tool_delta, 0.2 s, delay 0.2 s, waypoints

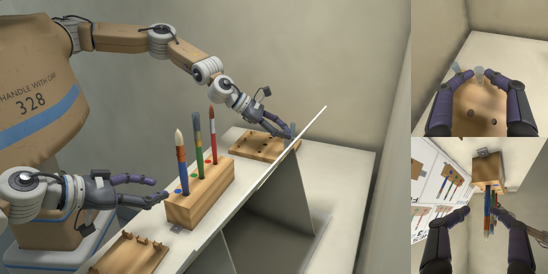R -129 372 496, 75 41 53, -58 0 82, 36, tips 0 -26 146, 0 26 147. L 211 436 818, 80 57 -18, -22 0 -98, 19, tips 0 18 146, 0 -18 147. Base. Camera 509, -3 47 88, 100 7 0

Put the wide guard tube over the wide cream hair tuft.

R500500500t500500500i500500500 L517501487500500500482t500489496i500515495 B500500500
